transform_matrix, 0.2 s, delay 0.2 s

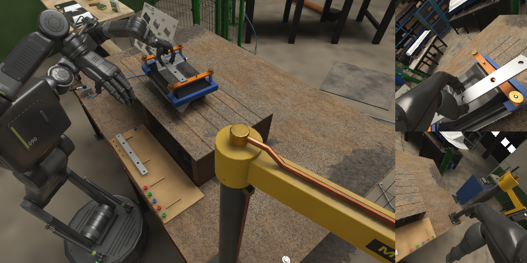R 431 72 638, 0 0 -100, 100 0 0, 96, tips 15 -12 123, 21 106 124, 4 106 125, -13 107 122, -28 104 102. L 348 563 440, 0 -1 -100, -62 -79 1, 27, tips 14 -25 124, 23 -66 125, 7 -67 125, -10 -43 56, -22 -41 51. Base. Camera 885 -399 1090, -27 63 -73, 94 33 -5
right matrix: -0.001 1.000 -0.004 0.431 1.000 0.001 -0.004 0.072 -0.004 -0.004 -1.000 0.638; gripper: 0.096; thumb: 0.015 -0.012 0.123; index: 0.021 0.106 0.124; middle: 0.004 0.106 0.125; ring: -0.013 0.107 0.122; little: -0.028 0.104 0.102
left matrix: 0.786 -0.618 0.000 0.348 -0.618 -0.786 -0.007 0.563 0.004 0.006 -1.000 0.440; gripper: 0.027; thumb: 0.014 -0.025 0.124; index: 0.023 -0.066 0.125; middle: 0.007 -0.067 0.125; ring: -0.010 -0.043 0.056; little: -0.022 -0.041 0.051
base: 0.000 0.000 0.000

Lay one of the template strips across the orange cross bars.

right matrix: 0.000 1.000 -0.005 0.431 1.000 0.000 -0.004 0.071 -0.004 -0.005 -1.000 0.639
left matrix: 0.781 -0.625 0.001 0.367 -0.625 -0.781 0.005 0.659 -0.003 -0.005 -1.000 0.427; gripper: 0.012; thumb: 0.017 -0.049 0.118; index: 0.022 -0.053 0.122; middle: 0.006 -0.057 0.121; ring: -0.010 -0.044 0.056; little: -0.021 -0.041 0.051
